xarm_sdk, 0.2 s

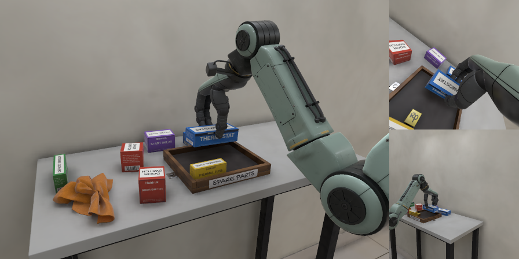R 642 -107 89, 3 0 -100, 95 -32 3, 47, tips 19 19 148, 31 86 149, 8 86 150, -13 52 68. Camera 186 427 339, 65 -67 -35, -71 -70 1
arm.set_servo_cartesian([642.4, -107.3, 88.7, 178.4, -0.5, 71.5])
arm.set_gripper_position(350)
arm.move_thumb(19.4, 19.4, 148.4)
arm.move_index(30.6, 85.7, 149.5)
arm.move_middle(8.2, 86.2, 149.9)
arm.move_ring(-13.4, 52.0, 67.6)

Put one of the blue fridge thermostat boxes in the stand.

arm.set_servo_cartesian([639.4, -112.0, 76.5, 178.7, 0.0, 70.5])
arm.set_gripper_position(240)
arm.move_thumb(20.0, 31.6, 146.7)
arm.move_index(30.0, 79.6, 148.3)
arm.move_middle(8.0, 78.9, 148.1)
